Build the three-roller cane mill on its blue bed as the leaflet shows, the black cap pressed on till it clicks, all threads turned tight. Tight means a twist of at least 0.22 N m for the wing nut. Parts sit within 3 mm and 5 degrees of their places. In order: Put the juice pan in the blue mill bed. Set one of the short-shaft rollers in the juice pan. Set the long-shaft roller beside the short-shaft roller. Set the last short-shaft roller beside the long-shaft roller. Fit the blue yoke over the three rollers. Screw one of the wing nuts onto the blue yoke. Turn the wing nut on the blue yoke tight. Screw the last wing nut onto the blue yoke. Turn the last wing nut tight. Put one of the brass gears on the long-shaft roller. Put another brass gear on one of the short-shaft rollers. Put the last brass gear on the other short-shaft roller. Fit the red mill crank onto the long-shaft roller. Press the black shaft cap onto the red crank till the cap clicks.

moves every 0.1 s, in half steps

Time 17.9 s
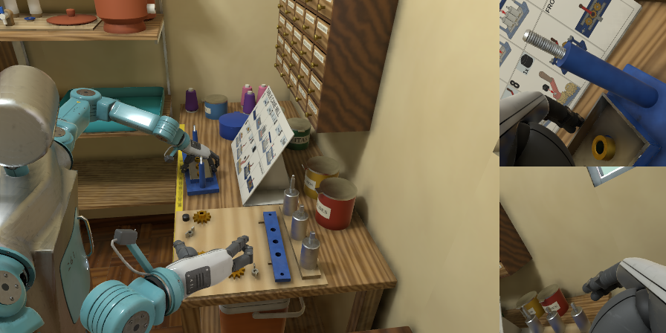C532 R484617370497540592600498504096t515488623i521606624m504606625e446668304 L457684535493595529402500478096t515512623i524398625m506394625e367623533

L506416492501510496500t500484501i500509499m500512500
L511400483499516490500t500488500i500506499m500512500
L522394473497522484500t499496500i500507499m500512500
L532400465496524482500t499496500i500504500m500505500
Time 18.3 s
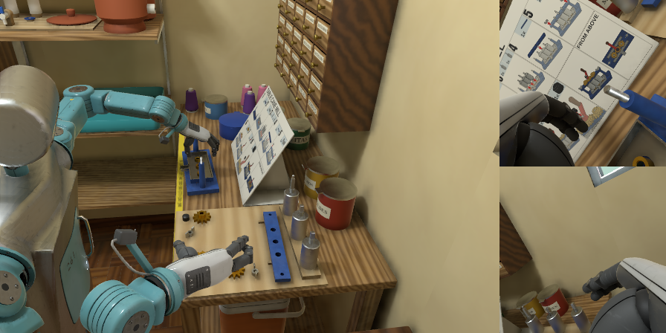C532 R484617370497540592600498504096t515488623i521606624m504606625e446668304 L460663532503596529401506489069t515494624i523409626m506410625e364620533

L543410453493526481500i500504500m500505500
L551420444493528479500t500497500i501500500m500501500
L559430437493530479500t501491500i500504500m500505500
L564440433493530481500t501500500i500501500m500501500e550492504
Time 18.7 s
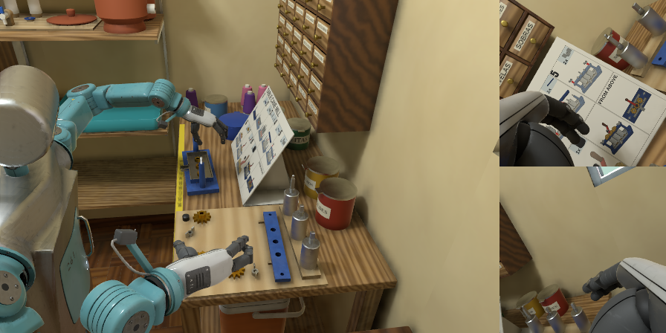C532 R484617370497540592600498504096t515488623i521606624m504606625e446668304 L471646520521595522402520508061t515490625i524413625m506415625e370620533

L568452428495530485500t500493500i500505500m500505500e563490499
L571458424496530489500t500504500i500501500m500499500e576496495
L574470421498530494500e587498489
L576474421501530496500
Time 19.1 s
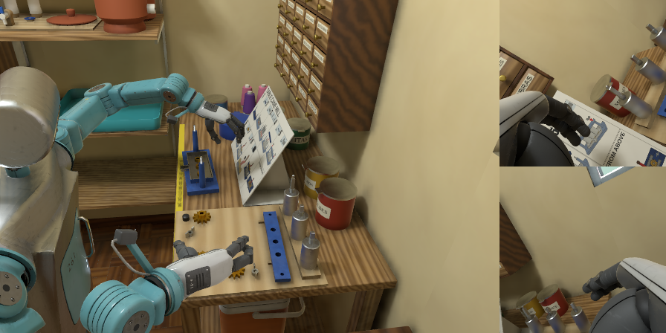C532 R484617370497540592600498504096t515488623i521606624m504606625e447668304 L487637505533594514408528528058t515489625i524416625m506416625e385618533

L576482421503528497500
L578490420503528497500
L582496419506528498500
L579502417509528501500
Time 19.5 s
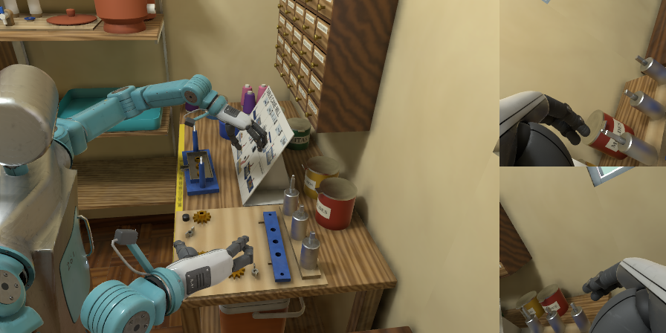C532 R484617370497540592600498504096t515488623i521606624m504606625e446668305 L503634488536593509416528547061t515491625i524416625m506415625e405618526

L577510416512526504500
L579516417515524507500e597486430
L579524417517522511500e594482418
L577530418519520512500
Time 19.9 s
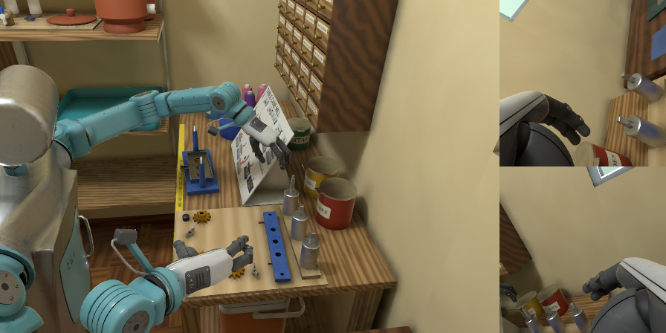C532 R484617370497540592600498504096t515488623i521606624m504606625e446668304 L520637471532594512425517564061t515491625i524416625m506415625e426616512

L572542422518520511500
L568554428518518509500
L559572439515518507500
L547584452513516506500
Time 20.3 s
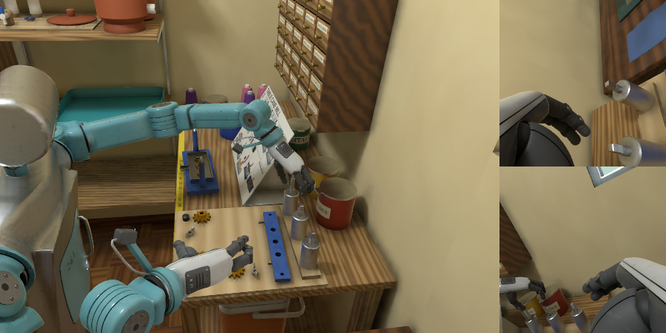C532 R484617370497540592600498504096t515488623i521606624m504606625e446668304 L534648457527594519434503575061t515491625i524416625m506415625e441616491

L529580473507510502500
L513564489504506499500
L503538501
hold
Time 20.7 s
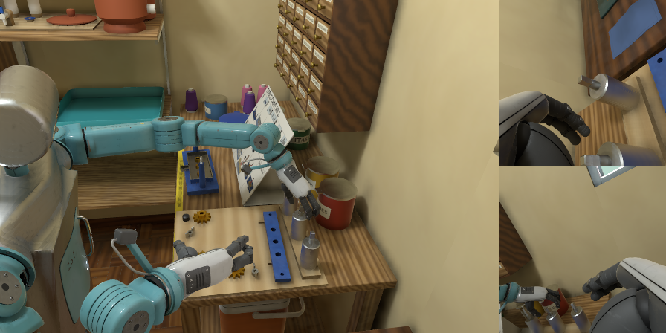C532 R484617370497540592600498504096t515488623i521606624m504606625e446668304 L538661453527594521438500579061t515491625i524416625m506415625e444622484

L500502500500500500500
hold
hold
L501518502
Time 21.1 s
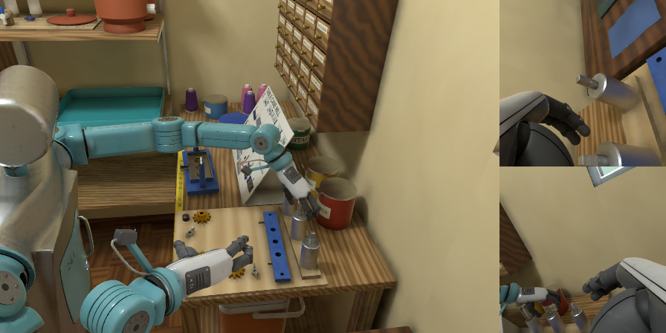C532 R484617370497540592600498504096t515488623i521606624m504606625e446668304 L538661453527594521438500579061t515491625i524416625m506415625e444623484

L501534502498502501500t500492500i500504500m500504500
L501544502t500498500i500502500m500502500
L502542499t500496500i500502500m500503500
L499536498t501487498i500508499m500508499
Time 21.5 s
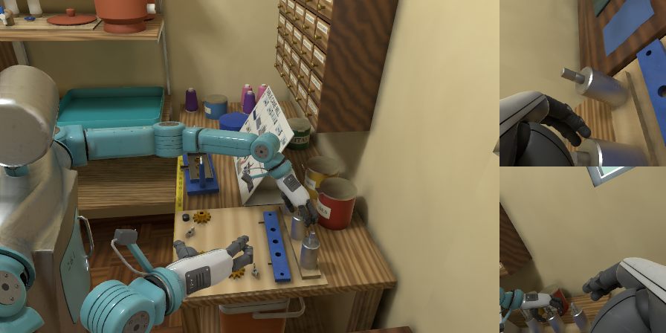C532 R484617370497540592600498504096t515488623i521606624m504606625e446668304 L538669453527594520439500579054t515487625i524418625m506418625e444627484

L499524498t500496500i500505500m500505500e500504500
L500514500t499497500i500509500m500508500
Lt499503500i500504500m500504500
Li500505500m500505500
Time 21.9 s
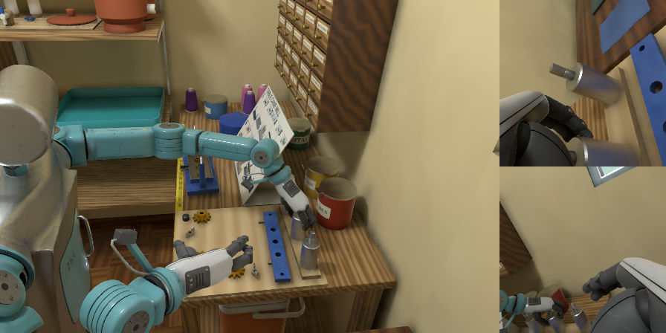C532 R484617370497540592600498504096t515488623i521606624m504606625e446668304 L538673453527594520439500579042t515483624i524426625m506425625e444628484

Lt501493499m500502499
Lt501480497i499508499m500507498
Lt502470493i499513497m500512496
Lt502470492i498515496m500514496
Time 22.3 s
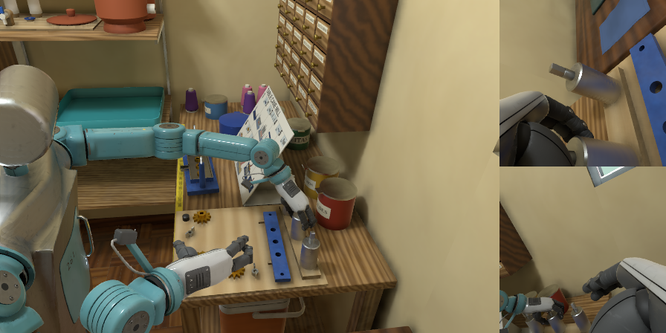C532 R484617370497540592600498504096t515488623i521606624m504606625e446668304 L538673453527594520439500579038t515480624i524427625m506427625e444628484

L500488500t502469491i498517495m500516495
L500468500
L498440501t502470491i498516496
L495412504500498500500t502472492i498514497m499513496
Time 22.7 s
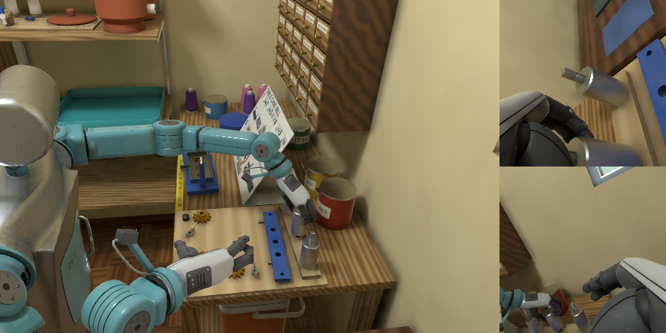C532 R484617370497540592600498504096t515488623i521606624m504606625e446668304 L538668453527594520439500579038t515481624i524428625m507428625e444625484

L486396513500496500500t502474493i498513497m499512496
L476390529500494500500t501476494i498513497
L461400547500494500500t501478495i498512497m500511497
L448416563500492500500t500479495e460462573
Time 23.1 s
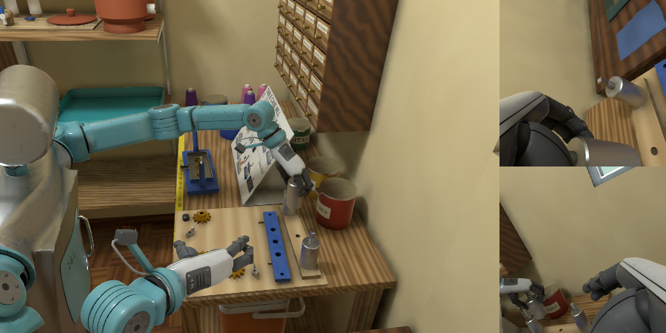C532 R484617370497540592600498504096t515488623i521606624m504606625e446668304 L533648459526594521436500577038t516481624i524427625m506427625e441616491

L437436575500492500500t500480495m500510497e450472583
L431452581500492500500i499511498e439484587
L426468587500492500500t500480496e432494585
L425480590500492500500e431500577
